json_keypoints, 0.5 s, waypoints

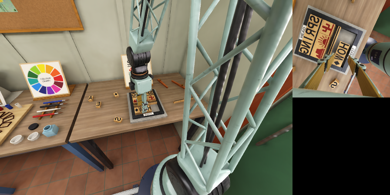R 461 -28 83, 0 -2 -100, -100 4 0, 62. Base. Head -29 43. Camera 53 169 584, 64 -36 -68, -49 -87 0
{"arm": {"points": [460.9, -25.2, 203.1, 501.4, -29.4, 83.0, 419.7, -25.7, 83.2]}, "base": [0.0, 0.0, 0.000], "head": [-0.514, 0.750]}

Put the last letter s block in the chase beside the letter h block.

{"arm": {"points": [471.0, 50.1, 203.1, 510.1, 62.8, 83.2, 432.6, 36.6, 83.1]}, "base": [0.0, 0.1, 0.000], "head": [-0.512, 0.751]}
